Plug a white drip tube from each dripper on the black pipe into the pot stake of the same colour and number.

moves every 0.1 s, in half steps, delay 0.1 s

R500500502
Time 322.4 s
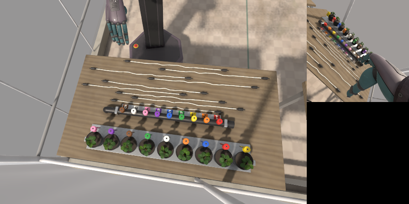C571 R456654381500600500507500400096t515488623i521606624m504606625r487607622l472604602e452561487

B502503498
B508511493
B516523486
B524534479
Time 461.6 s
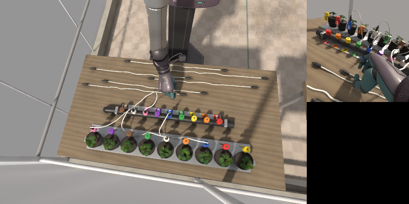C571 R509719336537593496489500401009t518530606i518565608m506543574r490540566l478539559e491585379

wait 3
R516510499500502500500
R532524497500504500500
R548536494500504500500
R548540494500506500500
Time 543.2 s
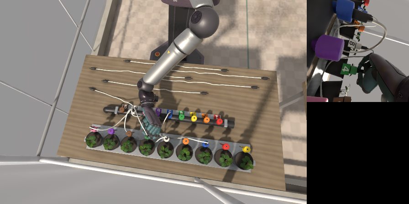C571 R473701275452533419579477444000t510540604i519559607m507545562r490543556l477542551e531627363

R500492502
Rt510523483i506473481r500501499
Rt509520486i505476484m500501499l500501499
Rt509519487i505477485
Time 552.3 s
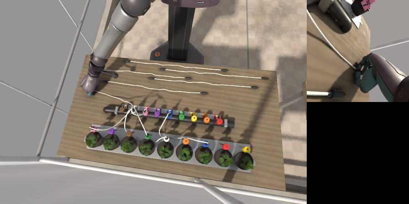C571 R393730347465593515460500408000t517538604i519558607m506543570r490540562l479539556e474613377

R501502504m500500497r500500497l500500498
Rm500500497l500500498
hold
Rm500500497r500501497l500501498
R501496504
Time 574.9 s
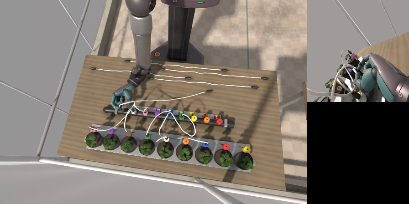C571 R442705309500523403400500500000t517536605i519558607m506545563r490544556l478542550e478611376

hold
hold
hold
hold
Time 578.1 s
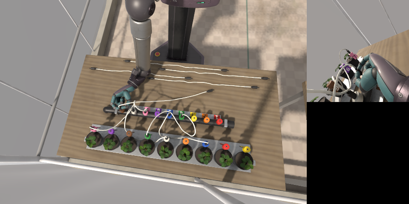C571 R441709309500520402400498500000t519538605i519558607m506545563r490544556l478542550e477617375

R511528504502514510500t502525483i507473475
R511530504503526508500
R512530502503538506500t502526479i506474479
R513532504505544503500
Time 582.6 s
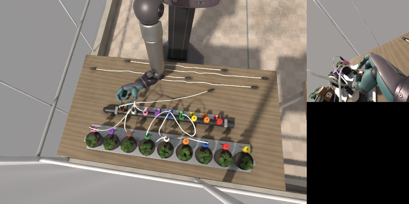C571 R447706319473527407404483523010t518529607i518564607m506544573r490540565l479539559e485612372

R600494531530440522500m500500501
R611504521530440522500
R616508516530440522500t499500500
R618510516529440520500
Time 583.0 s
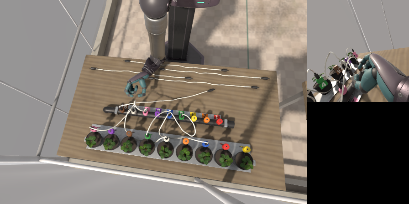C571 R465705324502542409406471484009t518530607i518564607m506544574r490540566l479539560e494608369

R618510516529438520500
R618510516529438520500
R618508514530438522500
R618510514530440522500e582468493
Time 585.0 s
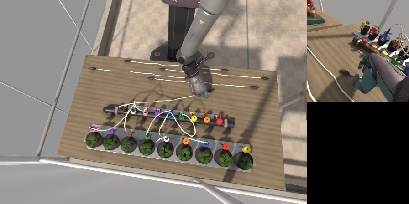C571 R547720337536593508521500402009t517530607i518564607m506544574r490540566l479539560e542589373

hold
R498498500
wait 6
R513508506
R528520510
R543532514
R545536515
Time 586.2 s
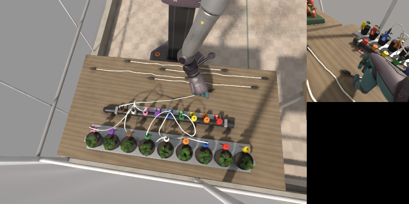C571 R550722338536593508521500402009t517530607i518564607m506544574r490540566l479539560e545592372

R536536512500500498500
R522532511
R511528504
R505524503
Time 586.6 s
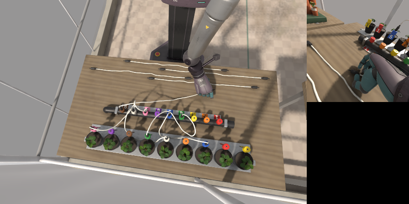C571 R556728339537593508521500402009t517530607i518564607m506544574r490540566l479539560e548597371

R500516502
hold
Rt500505500i500495500
hold
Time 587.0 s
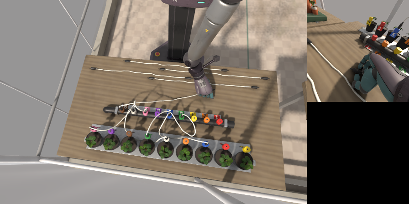C571 R556730339537593508521500402009t518530606i518564607m506544574r490540566l479539560e548599371

hold
Ri501495500
hold
Rt500502498i501496498
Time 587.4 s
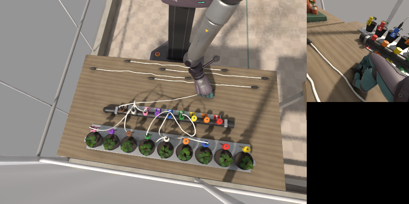C571 R556730339537593508521500402002t518534606i518559608m506544574r490540566l479539560e548599371

Rt502515492i503486491m500500498r500500498l500501498
Rt503525483i505478482m500500497r500500497l501500497
Rt504527481i506476481m500500497l501500497
Rt503525483i505477483m500500497r500500497l501501497
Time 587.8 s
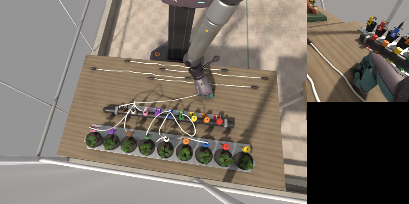C571 R556731339537593508521500402000t518536605i519557606m506544571r490540563l479539557e548599370

Rt503521487i505479487m500500497r500500497l501501498
Rt502517490i504482490m500500497l500500498
Rt502518489i504481488m500500497r500500497l500500498
Rt503521486i505479485m500500497l500500498
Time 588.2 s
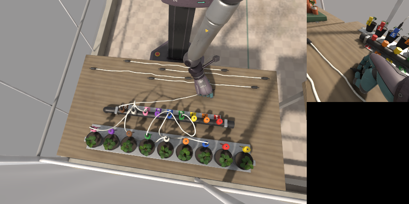C571 R556730339537593508521500402000t518536605i519557607m507544568r490540561l479540555e548599370

R498500502t503525482i506476481m500500497r500501497l500501498
R498490502t504528479i507474478m500500497l500501498e507492505
R498478502r500501498
R494466501t503526480i506474479m500501498r500501499l500501499
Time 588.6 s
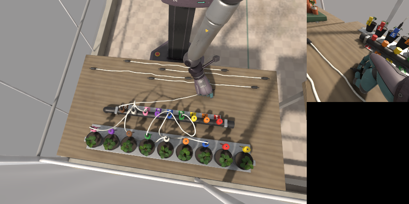C571 R556730339537593508521500402000t518537605i518557607m507544564r490541557l478541552e549598371

R484462499498500502500t503522484i506477483m500501498r500501498l500501498
R471458496495498507500t502518488i504480487m500501497r500501498
R459454494490494516500t502514491i504484490l500501498
R440442491485492523500t501512493i503486492m500501499r499501499
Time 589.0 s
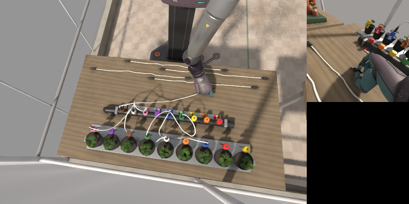C571 R553724339535594507522499402000t518537605i519557607m507545561r490542555l478542550e548592373

R421432488482490529500m500500501r499502500l500500501e509446531
R404422485479490532500
R399418486477488534500
R396416484477488536500
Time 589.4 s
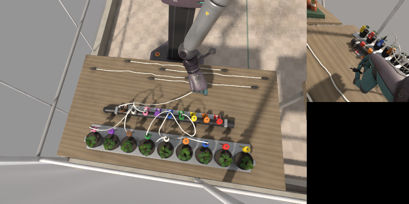C571 R539712336518598498528493404000t518536605i518557607m507545562r490543555l478542550e548582379

R394416484477488536500e499452533
R394418484477488536500
R394418484477488536500
R393420478476488538500
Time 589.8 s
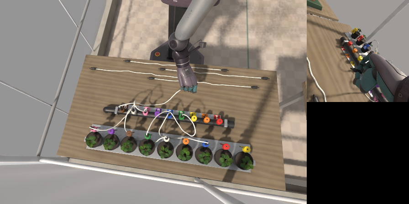C571 R518696332495598483539486409000t518536605i519557607m507545562r490544555l478542551e547574384

R393424474476488538500
R392428468476488538500e494494503
R391432463476488538500
R392440454475488536500
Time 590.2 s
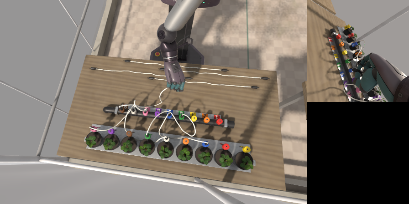C571 R501684326477592470548483414000t518536605i519557607m507545562r490544555l478542551e546571386

R390446446477490536500
R393456436477490536500
R393462428475490536500m500500501e475548457
R399474423474486541500e473566447
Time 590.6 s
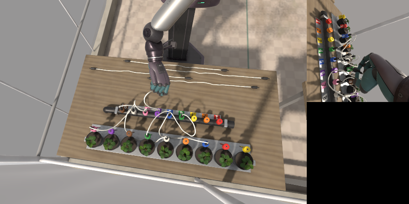C571 R479674314459579454558483420000t518536605i519557607m507545562r490544555l478542551e541576381

R402484418472486543500t502516491i504484490e471580444
R409508413474486541500t502519488i504481487
R419530408475488536500t503522486i505479485
R434558405475490534500t504524483i506477482
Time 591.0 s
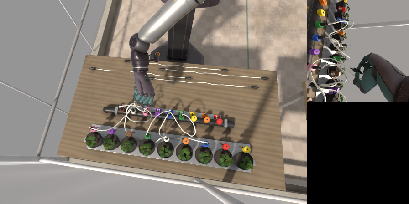C571 R465673300448561441567486427000t518536605i519557607m507545563r490544555l478542551e535591371

R447576409475490534500t504527480i506475479
R459584419479490532500t504528479i506474478
R463580433482492527500i507474478
R470564452487494518500
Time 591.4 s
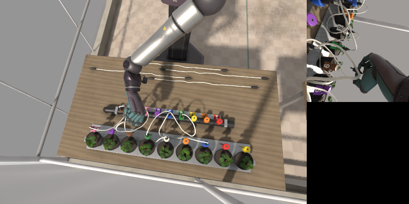C571 R455685284442542430574491433000t518537605i519557607m507545563r490544555l478542551e527612364

R477548469490496512500t504528478i507472477
R488528486
Rt503525482i506474481m500500499
Rt502522485i505477484m500501498r500501498l500501499
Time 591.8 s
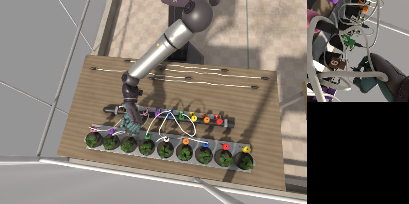C571 R451692278441534427576493435000t518537605i518557607m507545563r490544555l478542551e523620362

Rt502518489i504481488l500501498
Rt501514492i503484491l500500499
Ri503485491r500500501
Rm500499501l501499501
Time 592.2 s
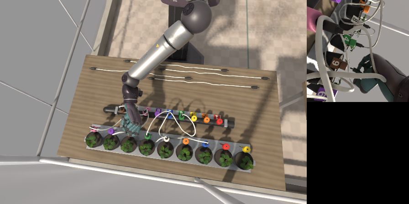C571 R451692278441534427576493435000t518536606i519557608m507546561r490544554l477543549e523620362

hold
hold
R498502502497500505500
R500504502495500507500
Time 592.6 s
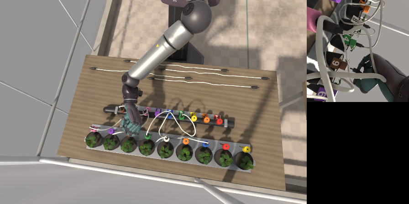C571 R451692278441534427576493435000t518536606i518557608m507545562r490544555l478542550e523620362

R500508502491500509500
R502508502491500509500
R500510502493500507500
R500508502495500505500
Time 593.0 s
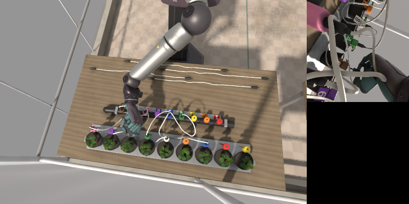C571 R451694278439528426576494436000t517536606i518557608m507545562r490544555l478542550e523623362

R500508502
R500510502
R500510502
R500510502
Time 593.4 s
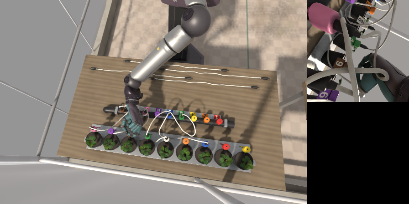C571 R452695278439526425576494436000t517536606i518557608m507545562r490544555l478542550e523625362

R500512502t503518489i504482488m500500501r500499500l500500501e500516500
R498514502t504521487i505479486e500516500
Rt504523484i505477483e500514500
Rt505526482i506475480
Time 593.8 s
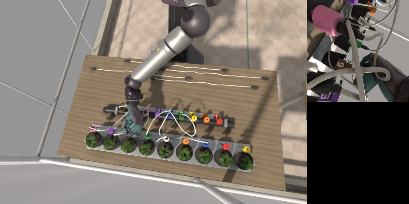C571 R452696278439525425576494436000t516537605i518557608m507545563r490543556l478542551e523627362

R499508504t506528479i507473477l501500500
Rt506529478i507472476
hold
hold
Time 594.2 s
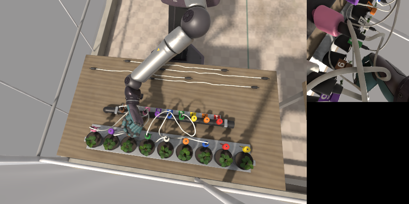C571 R452696278439526425576494436000t516537605i518558608m507545563r490543556l478542551e523627362

R499508504498500500500
R499512504496500499500
R497518507493500495500
R497524507493498493500
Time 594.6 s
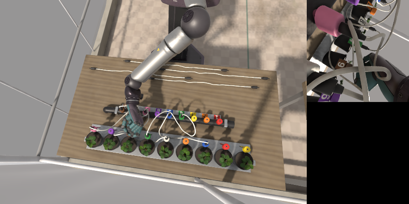C571 R452696278439525424577493436000t515538605i518558608m507545563r490543556l478542551e523627362

R495528507495488493500
R495530507495474493500
R493530507497462494500
R491530507499456494500
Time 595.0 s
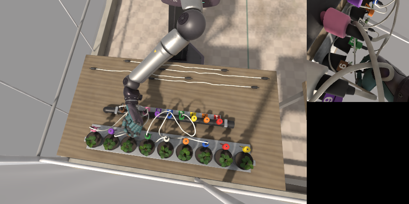C571 R452698278448524418582486444000t511539605i518559608m507545563r490543556l478542551e516632363

R491528507502454498500
R491528509502456500500
R491528509502468500500
R493526509
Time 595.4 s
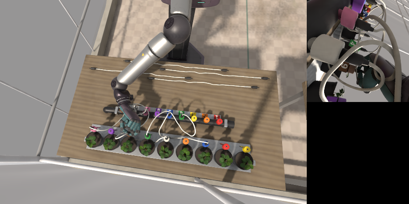C571 R453699277471524407593484467000t509540604i518559608m507545563r490543556l478542551e504638365

hold
Ri508469475
hold
R493524509500502502500
R493526509500514502500
